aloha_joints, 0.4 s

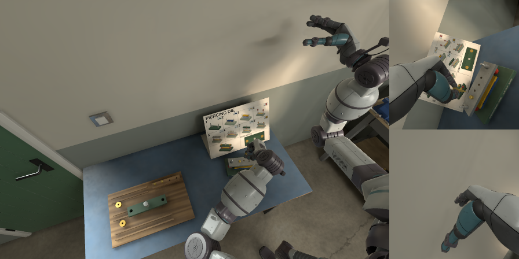R joints 65 39 15 128 23 -91 100, 622 -471 740, 93 36 0, 35 -93 5, 119, tips 21 -14 152, 30 130 154, 6 130 155. L joints 72 14 -71 117 25 -85 16, 578 -203 189, 41 16 -90, -46 89 -5, 0, tips 21 -43 153, 24 -70 156, 9 -56 79. Torso joints 528. Base. Camera 418 318 1156, 41 -37 -83, -71 -71 -3
[1.263, 0.236, -1.239, 2.039, 0.442, -1.481, 0.277, 0.00, 0.021, -0.043, 0.153, 0.024, -0.070, 0.156, 0.009, -0.056, 0.079, 1.140, 0.679, 0.270, 2.240, 0.406, -1.586, 1.750, 1.00, 0.021, -0.014, 0.152, 0.030, 0.130, 0.154, 0.006, 0.130, 0.155, 0.528, 0.000, 0.000, 0.000]

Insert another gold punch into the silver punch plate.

[1.226, 0.239, -1.283, 2.017, 0.387, -1.431, 0.291, 0.00, 0.022, -0.052, 0.151, 0.026, -0.060, 0.152, 0.009, -0.056, 0.079, 1.139, 0.679, 0.272, 2.240, 0.407, -1.585, 1.749, 1.00, 0.021, -0.014, 0.152, 0.030, 0.130, 0.154, 0.006, 0.130, 0.155, 0.529, 0.000, 0.000, 0.000]
